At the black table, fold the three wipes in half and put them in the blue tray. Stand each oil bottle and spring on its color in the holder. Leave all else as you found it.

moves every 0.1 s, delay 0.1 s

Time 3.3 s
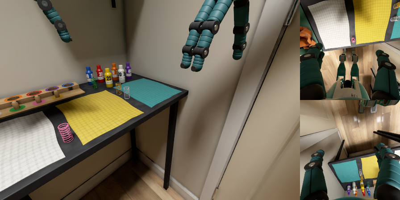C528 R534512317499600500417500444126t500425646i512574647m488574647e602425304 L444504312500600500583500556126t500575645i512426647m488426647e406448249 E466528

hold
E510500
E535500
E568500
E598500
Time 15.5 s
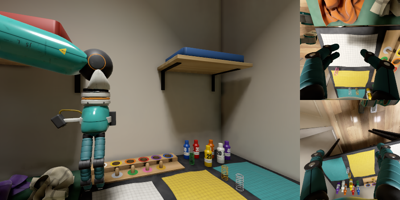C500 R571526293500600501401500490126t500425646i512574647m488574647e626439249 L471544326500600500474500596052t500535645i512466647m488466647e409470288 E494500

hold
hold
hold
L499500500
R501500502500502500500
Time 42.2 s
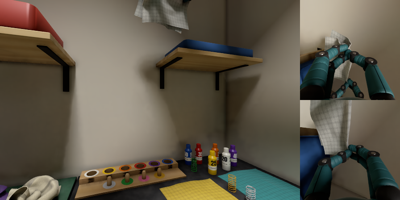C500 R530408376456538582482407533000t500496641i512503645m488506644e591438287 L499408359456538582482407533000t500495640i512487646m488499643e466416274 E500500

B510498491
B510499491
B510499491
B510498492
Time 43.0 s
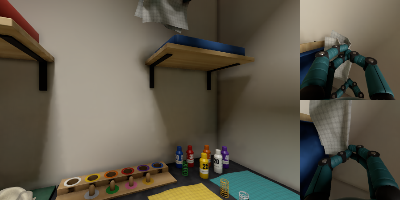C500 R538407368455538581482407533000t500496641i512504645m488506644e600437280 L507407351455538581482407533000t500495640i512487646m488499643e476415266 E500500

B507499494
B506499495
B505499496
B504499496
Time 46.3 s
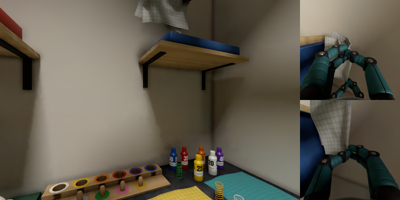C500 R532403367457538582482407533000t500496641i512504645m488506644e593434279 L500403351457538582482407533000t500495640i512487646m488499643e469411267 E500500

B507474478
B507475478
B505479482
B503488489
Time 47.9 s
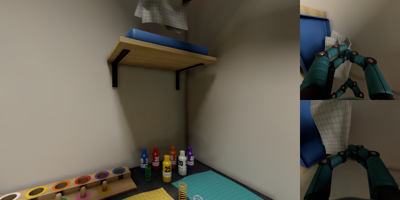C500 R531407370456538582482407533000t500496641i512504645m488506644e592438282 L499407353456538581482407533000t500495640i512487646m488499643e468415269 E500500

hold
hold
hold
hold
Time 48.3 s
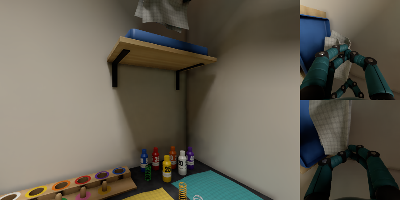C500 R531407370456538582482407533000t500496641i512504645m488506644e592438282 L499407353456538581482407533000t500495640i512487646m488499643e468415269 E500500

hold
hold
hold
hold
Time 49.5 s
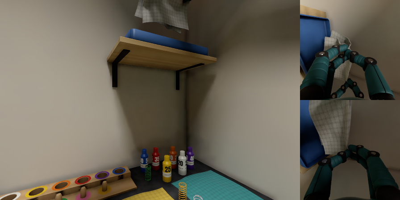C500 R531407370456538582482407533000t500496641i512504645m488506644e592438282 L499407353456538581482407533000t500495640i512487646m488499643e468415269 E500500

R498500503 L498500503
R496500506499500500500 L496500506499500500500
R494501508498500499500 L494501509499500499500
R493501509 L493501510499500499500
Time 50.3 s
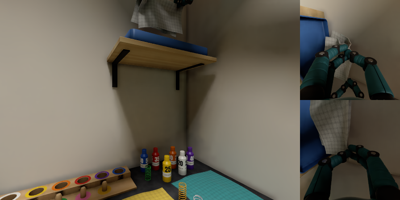C500 R526408376457542580480409537000t500496641i512503645m488506644e584435285 L495408360457542580480409537000t500495640i512487646m488499643e467417271 E500500

R491505513498500499500 L492505513497500499500
R492506512497501499500 L493506513497501499500
R493507512497501498500 L493507512498501498500
R493507511497500498500 L493507510497500498500
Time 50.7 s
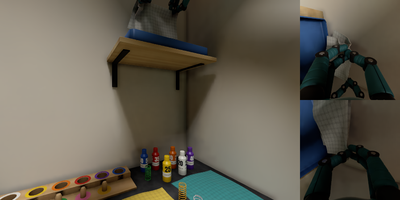C500 R522411382459546579479411541000t500496641i512503645m488506644e575434287 L491411366459546579479411541000t500495640i512487646m488499643e469420273 E500500

R494508509497500498500 L495508509496500498500
R496509508496501498500 L497509509496500498500e525516498
R497510508496501498500 L496511507496500498500e520514499
R496512507496500498500 L497510504e507505501
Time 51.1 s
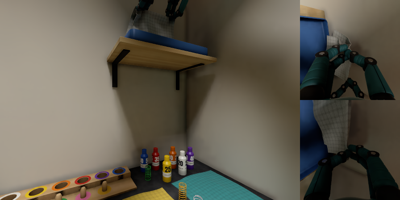C500 R520415386460551576476414545000t500496641i512503645m488506644e567433288 L489415369460552576476414546000t500495640i512487646m488499643e475425273 E500500

R497511505496500498500 L498505502499500499500
R498503502
hold
hold
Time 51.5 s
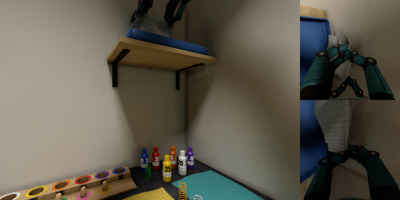C500 R519418387461555574475417549000t500496641i512504645m488506644e561431288 L488417370461553575475416547000t500495640i512487646m488499643e477426274 E500500

L500500500
hold
hold
hold
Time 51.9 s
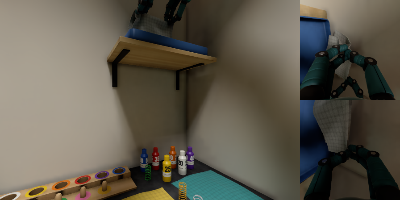C500 R519418387461555574475417549000t500496641i512504645m488506644e561431288 L488417370461554575475416547000t500495640i512487646m488499643e476426274 E500500

hold
hold
Le507504499
Le507504499
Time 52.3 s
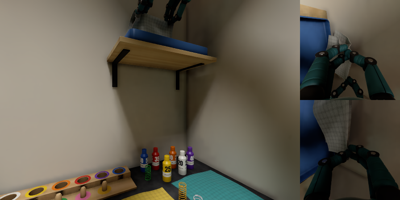C500 R519418387461555574475417549000t500496641i512504645m488506644e561431288 L488417370461554575475416547000t500495640i512487646m488499643e476426274 E500500

Le507504499
Le507504499
Le507504499
Le506504499
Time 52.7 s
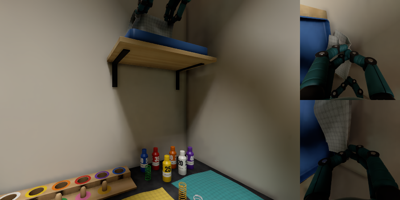C500 R519418387461555574475417549000t500496641i512504645m488506644e561431288 L488417370461554575475416547000t500495640i512487646m488499643e476426274 E500500

R500502501 L500502501e503501500
R500504501 L500504502499500500500e492498501
R499505502 L497506502
R499508502499500499500 L497510504499500499500
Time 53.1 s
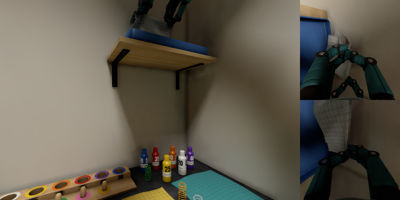C500 R519419388461555574475416549000t500496641i512503645m488506644e561432288 L488418370461554575475416548000t500495640i512487646m488499643e476426274 E500500

R499511502 L497512504498500499500
R499510501499500499500 L499512503498500499500
R501512501 L500513502498500499500
R500512500499499500500 L499514501498500499500
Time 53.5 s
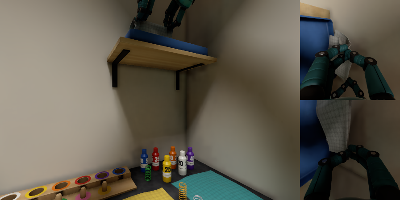C500 R519424388462557573473418550000t500496641i512504645m488506644e563434289 L487423372462556573474417550000t500495640i512487646m488499643e470424276 E500500

R500513500498500500500 L500514500498500499500
R500513499498500499500 L500513499
R501513498498500499500 L500513498498500499500
R502512498 L500512497
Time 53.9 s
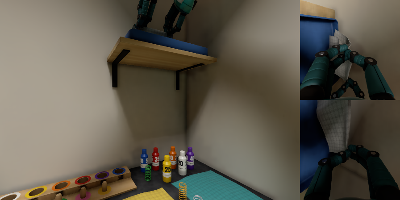C500 R519430388463559572472419552000t500496641i512504645m488506644e566438290 L487429372462558572473419552000t500495640i512487646m488499643e464424278 E500500

R502509498499500499500 L501510497
R501507498 L501507498499500500500
R500504498 L500504499
L501502500499500499500
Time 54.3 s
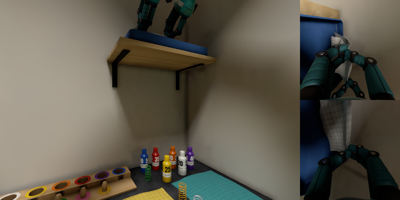C500 R519433387463560571472420553000t500496641i512504645m488506644e570440291 L488433371462560571473420553000t500495640i512487646m488499643e461423279 E500500

L500500500
L500500500500500500500
R500500500
hold
hold
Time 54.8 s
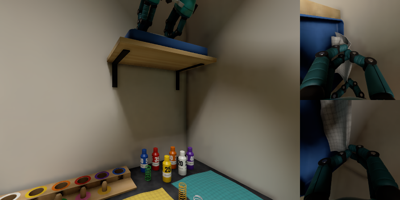C500 R519434387463560571472420553000t500496641i512504645m488506644e570441291 L488434371463560571472420553000t500495640i512487646m488499643e461423279 E500500

hold
R501503500499500500500 L500503499
R501506499 L501506498499500499500
R501509498498500499500 L501508498498500499500
R502510496498500499500 L502510496498500499500
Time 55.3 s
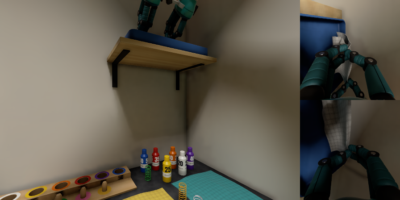C500 R519435387463561570472421554000t500496641i512504645m488506644e571442291 L488435370463561570472421554000t500495640i512487646m488499643e460423279 E500500

R503510495498500499500 L502511495498500499500
R504510494498500499500 L503510494497500499500
R504510493497500498500 L503509493497500499500
R504509492496500498500 L504508491497500498500
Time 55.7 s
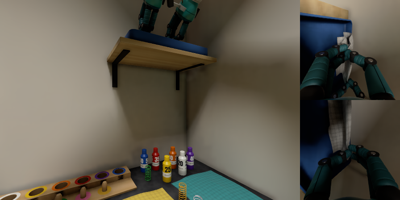C500 R521440384464564568470423556000t500496641i512504645m488506644e574444291 L489440368464564568471423557000t500495640i512487646m488499643e458423280 E500500

R505507490496500498500 L504507490497500498500
R506507489497500498500 L505506490496500498500
R506506490497500499500 L506505490496500498500
R505505491497500499500 L505504490
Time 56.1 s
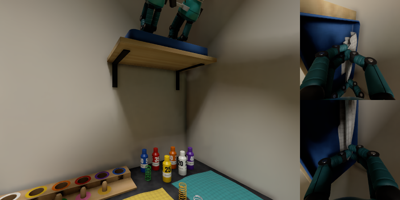C500 R523443380466568565468427560000t500496641i512504645m488506644e578445291 L492443364466568565469427561000t500495640i512487646m488499643e456422280 E500500

R504502492498500499500 L504503492498499499500
R503501493498500499500 L503502494498500499500
L502501496
hold
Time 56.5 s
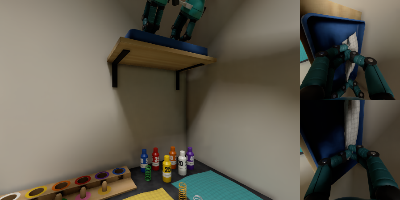C500 R525444377467571563467429563000t500496641i512504645m488506644e581445290 L493444361467571563468429563000t500495640i512487646m488499643e456422279 E500500

hold
hold
hold
R501501498499500499500 L501500499499499499500
R502501496497500498500 L502501497497500499500
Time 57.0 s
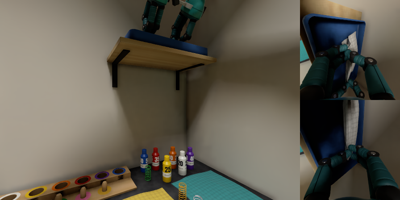C500 R525444377467571563467429563000t500496641i512504645m488506644e581445290 L493444360467571563467429563000t500495640i512487646m488499643e456422279 E500500

R503501495496500498500 L502502495496500498500
R504502494495500498500 L503502493495500497500
R504503493495500497500 L503502493495500497500
R504502493495500497500 L504502493495500498500
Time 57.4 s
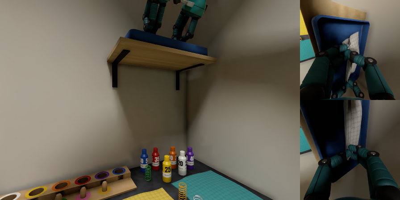C500 R526445374470576558465435567000t500496641i512504645m488506644e580444290 L495445358470576558465435567000t500495640i512487646m488499643e456422279 E500500

R503501495496500498500 L503501494496500498500
R502501496497500498500 L502501496497500498500
L500500498498500499500
L500500499
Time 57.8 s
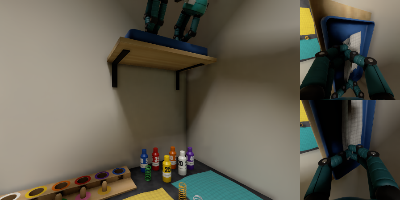C500 R527446372472579554463439570000t500496641i512504645m488506644e578442290 L496446356472579554463439570000t500495640i512487646m488499643e457422279 E500500

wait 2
Rt500517489i500481489m500485492 Lt500485489i500519491m500514492
Rt500503498i500496496m500498498 Lt500502498i500508496m500500498
Rt500485503i500514500m500513501 Lt500522504i500494500m500483503
R501500500t500479504i500520501m500518502 Lt500525505i500489501m500479503
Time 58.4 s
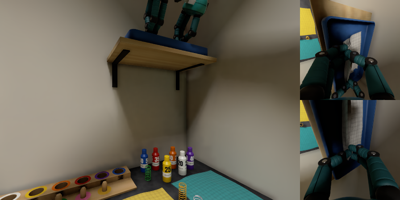C500 R527446372472580554463440570000t500496641i512505645m488507644e578442290 L496446355472580553463440571000t500496640i512488645m488499643e457422279 E500500

Rt500477505i500521502m500518503 Lt500528506m500477504
Rt500488502i500512501m500510501 Lm500486502
Rt500496501i500504501m500503501
Li500497500
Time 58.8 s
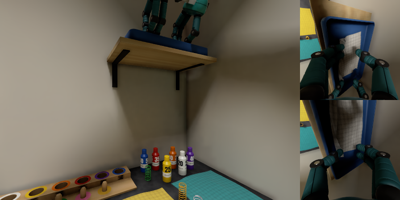C500 R527446372472580554463440570033t500474645i512525646m488524646e578442290 L496445355472580553463440571029t500524645i512478646m488478646e457422279 E500500

Rt500501500i500499500 Li500497500
R500499500
R500499499 L501500499m500497500
R500498499 Li500496500
R501498499 L501499498i500496501
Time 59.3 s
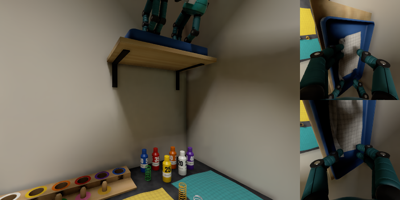C500 R527446372472580554463440570032t500475646i512524647m488524647e578442290 L496445355472580553463440571031t500525645i512477646m488477646e458422279 E500500

R501498498 L502499498m500497501
R501498497 L502498498501500501500
R501498497501500501500e506497498 L502498498m500499500
R502497497 L501497497i500501500m500501500
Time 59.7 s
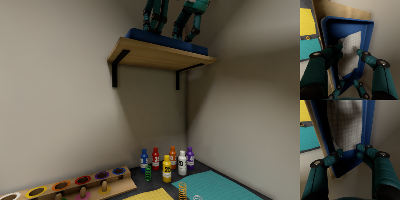C500 R528445371472579554463439570032t500475646i512524647m488524647e579442289 L497445354472579554464439571034t500525645i512474647m488474647e458422279 E500500

R503496497501500501500 L501496496502500500500
R502495496502500501500 L501494496502500501500i500502500
R502495495502500501500 L502494496502500501500m500501500
R503493496502500501500 L503493496502500501500
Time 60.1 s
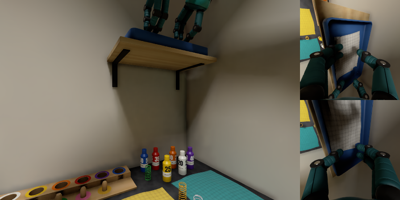C500 R529443369471578556464437569032t500475646i512524647m488524647e582441288 L497442353471578555464437569033t500525645i512475647m488475647e458420278 E500500

R502492496 L503492496502500501500
R502492495502500501500 L502492496502500501500
R502491495 L502492495502499501500
R503491496501500501500 L502491495
